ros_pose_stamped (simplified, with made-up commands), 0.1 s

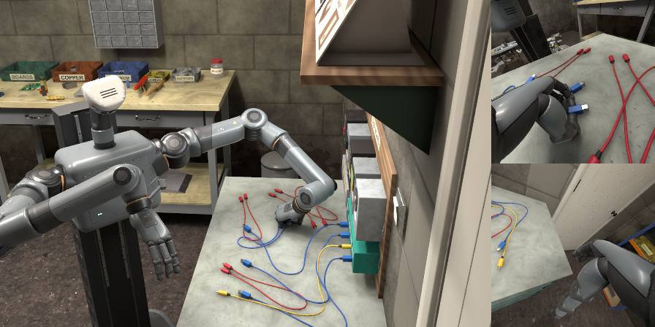R 503 -49 201, 0 0 -100, 100 0 0, 96, tips 17 -13 122, 29 106 123, 6 107 125, -18 107 121. L 342 517 -2, -18 36 -91, 78 62 9, 1, tips 17 -33 106, 25 -57 109, 6 -44 72, -13 -40 64. Base. Camera 1508 -472 1002, -74 51 -45, 58 82 -3
right_pose: {position: {x: 0.5029, y: -0.0494, z: 0.2014}, orientation: {x: 0.707, y: 0.707, z: 0.000, w: 0.000}}
right_gripper: {position: 0.0960}
right_thumb: {thumb_x: 0.0168, thumb_y: -0.0127, thumb_z: 0.1219}
right_index: {index_x: 0.0291, index_y: 0.1060, index_z: 0.1235}
right_middle: {middle_x: 0.0056, middle_y: 0.1070, middle_z: 0.1246}
right_ring: {ring_x: -0.0180, ring_y: 0.1068, ring_z: 0.1211}
left_pose: {position: {x: 0.3417, y: 0.5175, z: -0.0015}, orientation: {x: -0.418, y: -0.885, z: -0.130, w: 0.161}}
left_gripper: {position: 0.0012}
left_thumb: {thumb_x: 0.0172, thumb_y: -0.0326, thumb_z: 0.1065}
left_index: {index_x: 0.0248, index_y: -0.0567, index_z: 0.1085}
left_middle: {middle_x: 0.0056, middle_y: -0.0438, middle_z: 0.0720}
left_ring: {ring_x: -0.0131, ring_y: -0.0400, ring_z: 0.0640}
base: {forward: 0.0000, left: 0.0000, turn_left: 0.000}

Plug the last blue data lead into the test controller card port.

right_pose: {position: {x: 0.5027, y: -0.0496, z: 0.2014}, orientation: {x: 0.707, y: 0.707, z: 0.000, w: 0.000}}
left_pose: {position: {x: 0.3417, y: 0.5174, z: -0.0014}, orientation: {x: -0.418, y: -0.885, z: -0.130, w: 0.161}}
left_gripper: {position: 0.0000}
left_thumb: {thumb_x: 0.0182, thumb_y: -0.0411, thumb_z: 0.1035}
left_index: {index_x: 0.0238, index_y: -0.0476, index_z: 0.1035}
left_middle: {middle_x: 0.0056, middle_y: -0.0438, middle_z: 0.0690}
left_ring: {ring_x: -0.0132, ring_y: -0.0400, ring_z: 0.0609}
